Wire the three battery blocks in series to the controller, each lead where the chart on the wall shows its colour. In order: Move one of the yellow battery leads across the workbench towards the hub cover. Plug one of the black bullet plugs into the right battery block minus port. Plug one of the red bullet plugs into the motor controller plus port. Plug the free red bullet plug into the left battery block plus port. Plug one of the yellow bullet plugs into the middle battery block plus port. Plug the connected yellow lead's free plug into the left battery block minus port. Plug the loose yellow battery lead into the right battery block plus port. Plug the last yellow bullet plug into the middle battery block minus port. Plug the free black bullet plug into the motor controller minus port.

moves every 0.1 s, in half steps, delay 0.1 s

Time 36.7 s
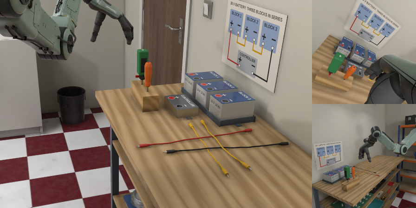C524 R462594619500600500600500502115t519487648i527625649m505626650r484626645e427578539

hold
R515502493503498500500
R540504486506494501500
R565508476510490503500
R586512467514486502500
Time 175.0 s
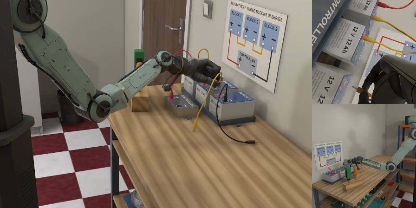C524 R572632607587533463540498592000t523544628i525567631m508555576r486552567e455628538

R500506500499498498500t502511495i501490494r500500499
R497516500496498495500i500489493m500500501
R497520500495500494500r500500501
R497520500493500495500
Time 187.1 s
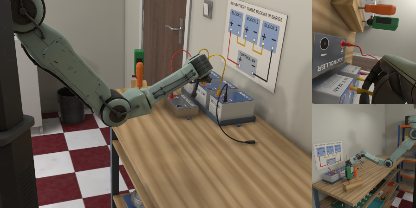C524 R557632623562550561433492574000t521542628i525565630m508554576r486551567e471625525

R546504522513510494500
R531508506508510494500
R514506499
R504502499502502499500
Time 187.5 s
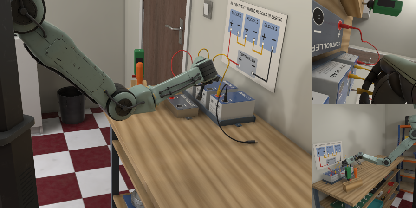C524 R566633628567543561438487577000t521542628i525565630m508554576r486551567e475621528

R500502500
hold
hold
hold
R499508498500506500500
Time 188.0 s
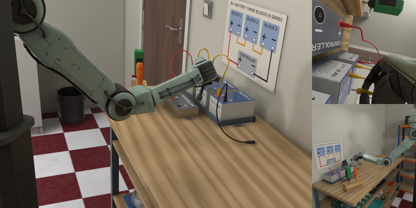C524 R566633628567542561438487577000t521542628i525565630m508554576r486551567e475621528

R497514500500512500500
R496518501500514500500
R497516500500512500500
R499516498500508500500
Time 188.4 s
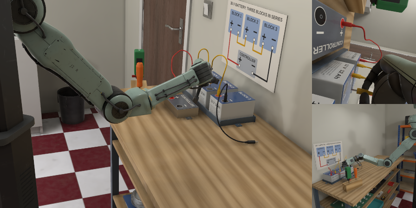C524 R566635627571543556444487582000t521542628i525565630m508554576r486551567e472623528

R500510500
R501508502
R501504504
R500504503
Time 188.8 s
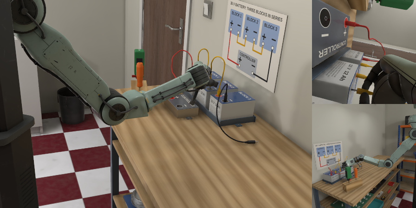C524 R566638627573543553447487583000t521542628i525565630m508554576r486551567e470625528

hold
R500504500
hold
hold
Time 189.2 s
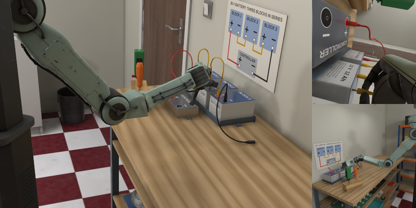C524 R566639628573543553446487583000t520542628i525565630m508554576r486551567e470624528

hold
R500502497
R502504496
R500510497
R500516497
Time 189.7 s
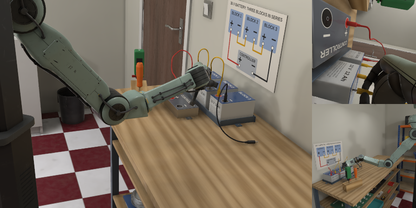C524 R566639627573543554446487583000t520542628i525565630m508554576r486551567e470625528

R500520497
R500520497
R500526497
R500530497
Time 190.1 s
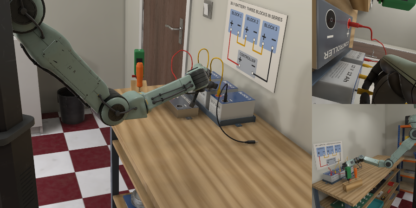C524 R566640627573542554446487583000t520543628i525566630m508554576r486551567e470625527

R500530497
hold
R502522499
R503514500
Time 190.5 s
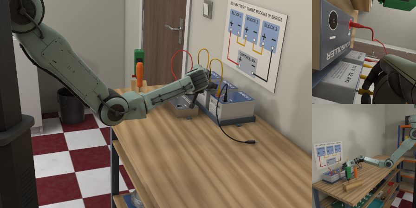C524 R565641627573542554446487583000t518543627i525566630m508554576r486551567e469625527

R503506500
R503502500
R503502500
R503502500
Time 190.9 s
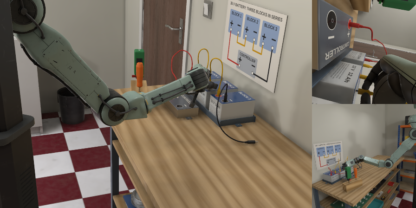C524 R566641627573543553446487583000t519543628i525565630m508554576r486551567e470625527

hold
hold
R500502497
R499504496
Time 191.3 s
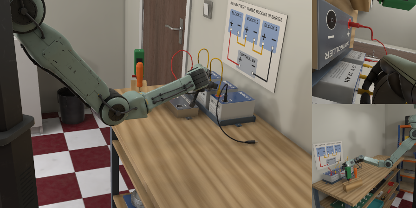C524 R566641627573543554446487583000t519543628i525565630m508554576r486551567e470625527

R501510494
R501518494
R499524496
R499530496
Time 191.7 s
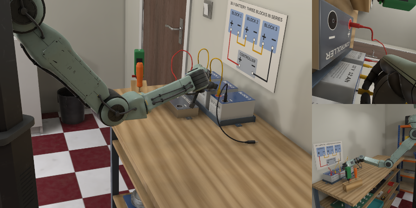C524 R565641627573542554446487583000t518543628i525566630m508554576r486551567e469625527

R499532493
R499532493
R501532494
R505532496
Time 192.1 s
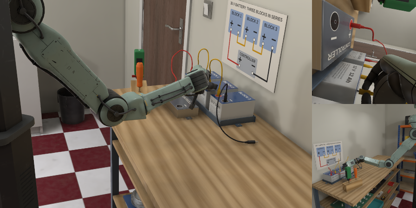C524 R565641626573542554446486583000t517544627i525566631m508554576r486551567e469625527

R503532498
R502532499
R500532500
R499530498
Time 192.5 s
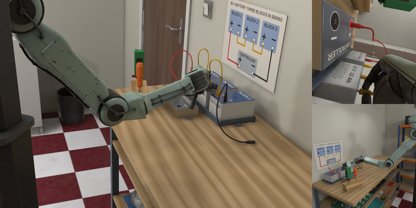C524 R565642627573542554447486583000t516544627i525566631m508554576r486551567e469625527

R500524497
R500514497
R502508499
R502502499t508522488i505478485r500501500
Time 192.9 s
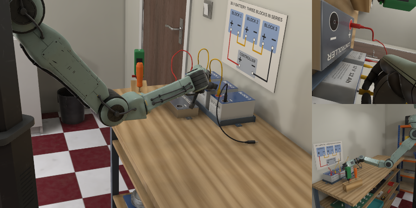C524 R565641627573543554447487583000t517543627i525566631m508554576r486551567e469625527

R502502499
hold
hold
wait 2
R500510497
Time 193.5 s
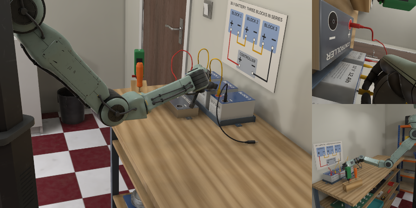C524 R565641627573543554446487583000t517543628i525566631m508554576r486552567e469625527

R501518494
R501524494
R501528494
R499530493
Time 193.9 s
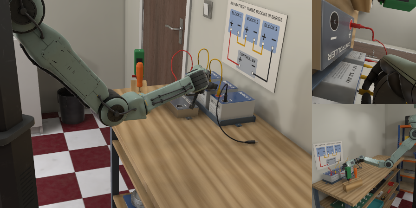C524 R565641627573542554446487583000t517544627i525566631m508554576r486552567e469625527

R499532493
R501532494
R503532495
R503532498
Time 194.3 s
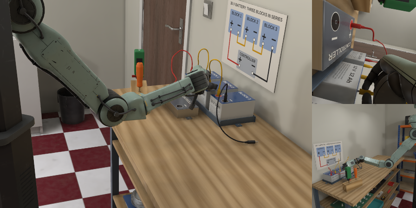C524 R565642626573542554446486583000t516544627i525566631m508554576r486552567e469625527

R502532499
R499532498
hold
R500524497
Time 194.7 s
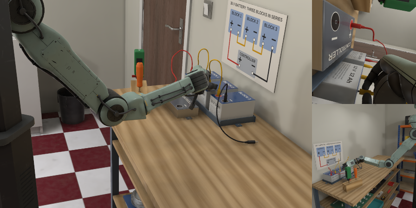C524 R565642627573542554447486583000t516544627i525566631m508554576r486552567e469625527

R500516497
R502508499
R502504499
R502502499
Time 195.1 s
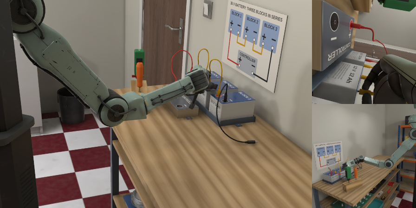C524 R565642627573543554447487583000t516544627i525566631m508554576r486552567e469625527

hold
hold
Rt508519489i504480487m500500501r500499501
R500502500500500500500t507510495i502491494m500499506r500498505
R500500500t505499500i499504499m500499510r500499506
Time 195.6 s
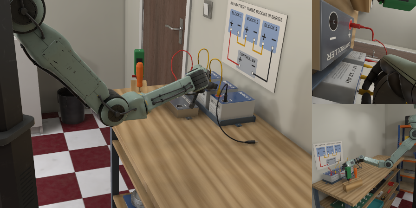C524 R565641627573543554446487583000t517544628i525566631m508554576r486552568e469625527

R500498500t505495501i499509500m499501509r500497509
R500482500t505495501i499509500m499500507r500498508
R500466500t503495501i499506500m500500503
R500474500t500498500i499501500m500500502
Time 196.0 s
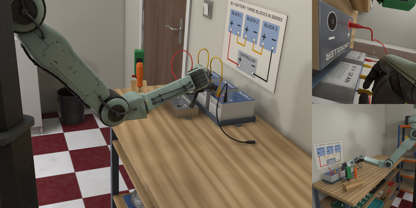C524 R565640627573543553447487583005t522540628i524574630m508554587r487548577e469625527

R500490500t499500500m500499502
Ri500499500
R501500502
hold
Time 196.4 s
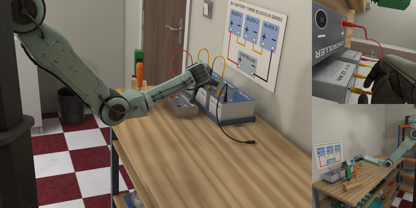C524 R565636627573543554446487583007t522538629i524575631m508552590r487548580e470625527

Rt500503500i500496500
Rt500504500i501495500
Ri501495500
Rt500503500i501495500
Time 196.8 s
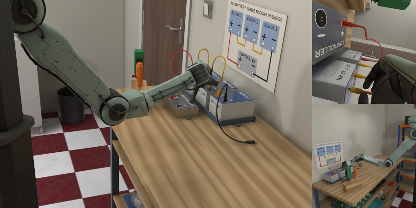C524 R565636627573543554446487583002t522541629i524571631m508552590r487548580e470625527

Rt500503500i500495500
Rt500503500i500495500
Rt500499500i500495500
Rt500500499i500499499
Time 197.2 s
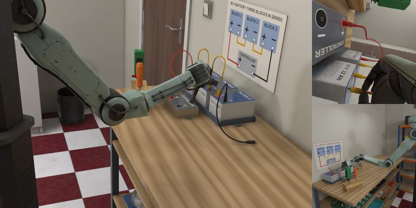C524 R565636627573543554446487583000t522543629i525566631m508552590r487548580e470625527

Rt501511494i502490494m500500498r500500498
Rt503520490i504484489m500499496r500500496
Rt504525486i505479486
Rt503522487i504481487m500500496r500500496
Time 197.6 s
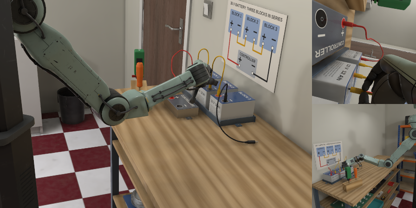C524 R565636627573543554446487583000t522543629i525566631m508551587r487548577e470625527

Rt503518490i504483489m500500496r500500497
Rt502514493i503486492m500500496r500500497
Rt502512494i503488493m500500496r500501497
Rm500500496r500501497
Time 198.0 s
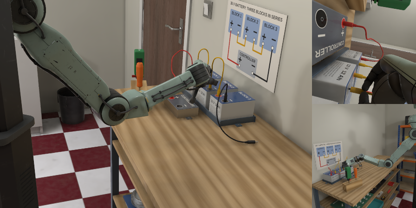C524 R565636627573543554446487583000t522543629i525566632m508551582r487548573e470625527

Rt502513493m500500496r500501497
Rt502514493i498486491m500501497r500501497
R499506496503500500500t503517491i498484489
R499506496506500498500t503518490i499482487m500502498r500501498
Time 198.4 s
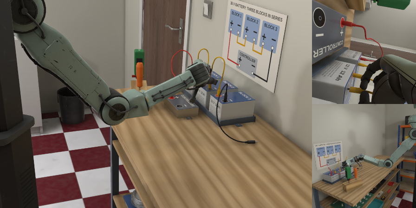C524 R565636627573542554446486583000t521546628i528565632m508552577r486550569e470625528

R499508496506500498500t505520488i503480485r500502499
R499514496t506522487i505478485
R499522496
R499528496
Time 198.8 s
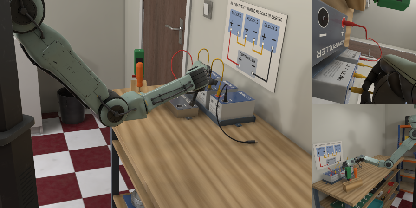C524 R565637626573539555446483583000t519547628i525565631m508554576r486552567e469625527

R499530496
R498532494
R501532494
R503532498
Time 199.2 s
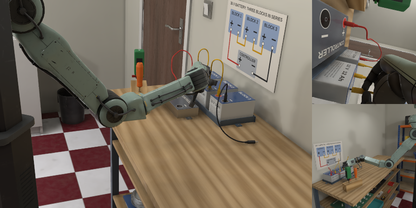C524 R565637626574539556446483583000t517548628i525565631m508554576r486552567e469626526

hold
R501532502497500500500
hold
R499534498
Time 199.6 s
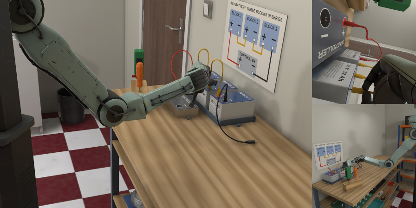C524 R565637627574538556446483583000t517548627i525565631m508554576r486552567e469626526

R499528498
R500520497
R502510499
R503502500
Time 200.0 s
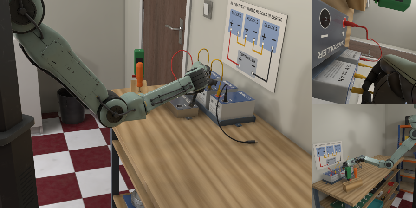C524 R565637626574539555447483583000t517548628i525565631m508554576r486552567e469626526

R503500500
R502500499
hold
hold
hold
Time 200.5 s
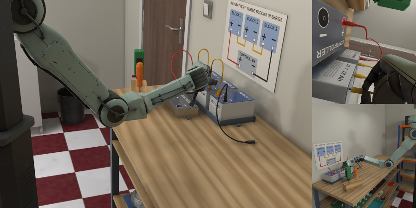C524 R565637627573539555446484583000t519547628i525565631m508554576r486552567e469626527

R500502500500500500500t506513492i503486490m500500502r500498503
R500500500t504500498i500500496m500499509r500499506
Rt504492501i499509499m500500510r500497509
R500498500t503491501i498510500m500499505r500499507
Rt504491502i499510501m500500503r500499506
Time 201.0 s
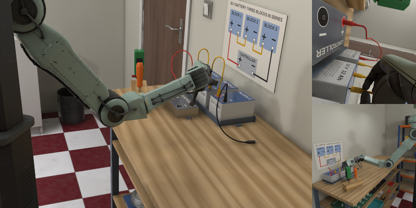C524 R566636627573540555447483583000t521543628i524570629m508553585r487549575e469626527

Rt501496501i500503501m500500503r500499504
Rt500500501r500499502
Rt499501500m500500503
hold
Rt500502500i500498500
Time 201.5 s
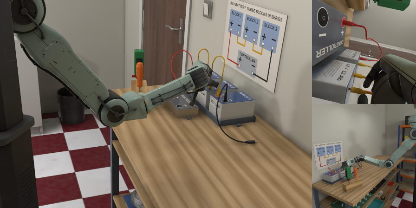C524 R565636627573540555446484583007t522538629i524575631m508553589r487548580e469626527

Rt500504500i500495500
Ri500495500
Rt500503500i501495500
Rt500503500i501495500
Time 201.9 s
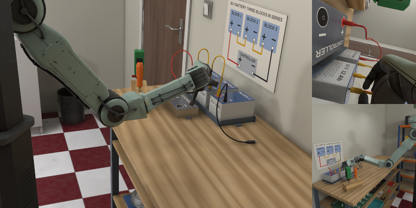C524 R565636627573540555446484583001t522541629i524570631m508553589r487548580e469626527

Rt500503500i501495500
Rt500504500i500495500
Rt500500499i500499499
Rt501509495i501491495m500500499r500500498
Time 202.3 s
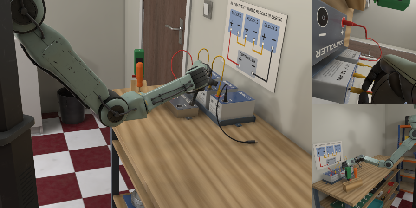C524 R565636627573539555446484583000t522543630i525566632m508553589r487548580e469626527

Rt503518489i504483489m500500496r500500496
Rt504524485i505478485
R498500501m500500496r500500496
Rt504524485m500500496r500500497
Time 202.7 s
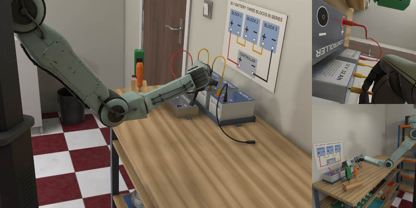C524 R566636627573539555446484583000t521544629i525563630m508553585r487548576e469625527

Rm500500496r500500497
Rm500500496r500501497
hold
Rm500500496r500501497
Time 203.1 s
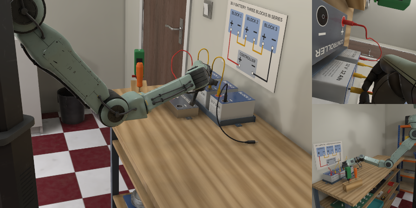C524 R566636627573539555446484583000t521544629i525563630m508553580r487549572e469625527

R499502496503500500500
R498506494504500502500m500501497r500501497
R498514494
R498520494500500500500
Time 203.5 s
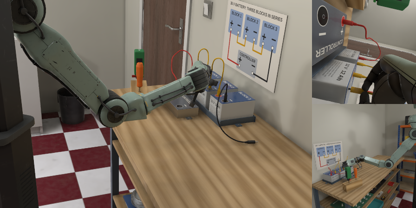C524 R566636627573538556447481582000t520545629i525564630m508553577r487550568e469626526

R498526494r500502499
R498530494
R497532492
R498532491
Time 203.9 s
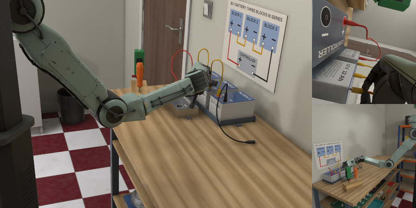C524 R565637626574537557446481582000t519546628i525564630m508554576r487552567e469626526

R499532493
R502532496
R500534497
R499534498
hold
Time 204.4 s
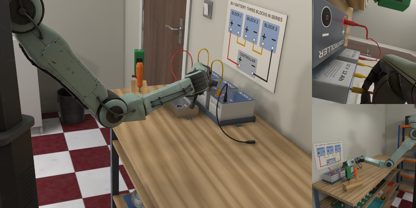C524 R566637626574537557446481582000t519546628i525565630m508554576r487552567e469626526

R498532497
R498524497
R499516496
R500506497
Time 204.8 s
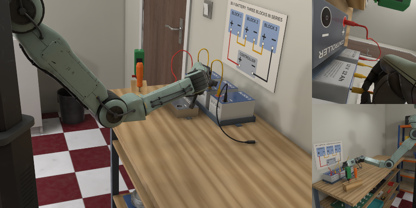C524 R565637626574537556447481582000t519546629i525565630m508554576r487552567e469626526

R499500498
R499500498
hold
hold
